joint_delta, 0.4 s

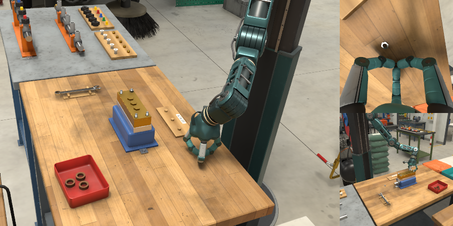R joints -17 32 47 -37 -93 -69, 519 63 6, 0 0 -100, 3 100 0, 8, tips 0 -13 136, 10 6 136, -11 6 136. Torso joints 837. Base. Camera 1417 469 807, -72 -43 -55, -56 82 9

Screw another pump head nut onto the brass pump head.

R500491542498474480492t500503499i497498498m503497498 B500500500
